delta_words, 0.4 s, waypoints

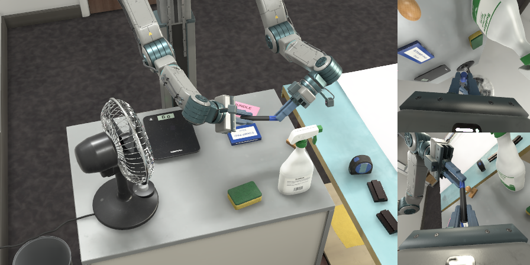R 132 1210 1242, 77 53 35, 1 54 -84, 14. L 233 1210 1251, -72 57 -40, 8 -50 -86, 16. Camera 2239, -1 71 70, 100 2 0

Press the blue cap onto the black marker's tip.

R left 2 tipright 1 open 31 L right 2 tipaway 0 close 16
